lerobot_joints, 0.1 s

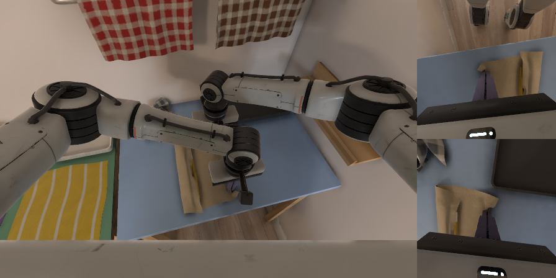R joints 74 8 -98 67 80 -76 -131, 492 -21 13, -3 -1 -100, 22 -98 0, 2. L joints 73 0 -105 93 70 -77 111, 342 -67 14, 5 1 -100, -23 97 -1, 2. Torso joints 377. Base. Head 0 56. Camera 140 0 574, 56 0 -83, 0 -100 0
{"right_j1.pos": 73.9, "right_j2.pos": 7.8, "right_j3.pos": -97.6, "right_j4.pos": 67.2, "right_j5.pos": 80.1, "right_j6.pos": -76.4, "right_j7.pos": -131.1, "right_grip.pos": 1, "left_j1.pos": 73.4, "left_j2.pos": 0.1, "left_j3.pos": -104.9, "left_j4.pos": 92.6, "left_j5.pos": 69.5, "left_j6.pos": -77.2, "left_j7.pos": 110.6, "left_grip.pos": 1, "t1.pos": 376.6, "forward.pos": 0.0, "left.pos": 0.0, "turn_left.pos": 0.0, "pan.pos": 0.0, "tilt.pos": 55.9}

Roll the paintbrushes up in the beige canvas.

{"right_j1.pos": 73.7, "right_j2.pos": 7.7, "right_j3.pos": -97.7, "right_j4.pos": 66.7, "right_j5.pos": 80.1, "right_j6.pos": -76.2, "right_j7.pos": -131.5, "right_grip.pos": 0, "left_j1.pos": 73.3, "left_j2.pos": -0.1, "left_j3.pos": -105.0, "left_j4.pos": 92.3, "left_j5.pos": 69.5, "left_j6.pos": -77.2, "left_j7.pos": 110.5, "left_grip.pos": 0, "t1.pos": 376.2, "forward.pos": -0.1, "left.pos": 0.0, "turn_left.pos": 0.0, "pan.pos": 0.0, "tilt.pos": 55.9}
